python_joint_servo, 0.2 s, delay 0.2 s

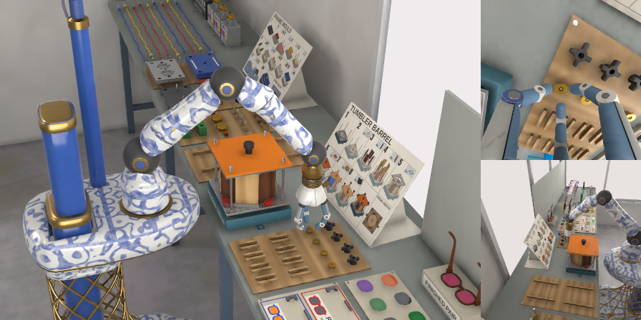R joints 17 41 -4 96 4 42 72, 525 -169 38, 0 0 -100, -8 -100 0, 34, tips 0 -25 147, 21 13 147, -21 12 146. Torso joints 539. Base. Camera -224 -1748 1349, 27 80 -53, 95 -32 0
arm.servo_j([0.299, 0.719, -0.069, 1.683, 0.070, 0.741, 1.250])
arm.gripper.move(0.034)
arm.move_thumb(0.000, -0.025, 0.147)
arm.move_index(0.021, 0.013, 0.147)
arm.move_middle(-0.021, 0.012, 0.146)
torso.move(0.539)
base.move(0.000, 0.000, 0.000)

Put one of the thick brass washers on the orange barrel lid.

arm.servo_j([0.293, 0.736, -0.072, 1.681, 0.068, 0.724, 1.256])
arm.move_thumb(0.000, -0.025, 0.146)
arm.move_index(0.022, 0.012, 0.147)
arm.move_middle(-0.021, 0.013, 0.146)
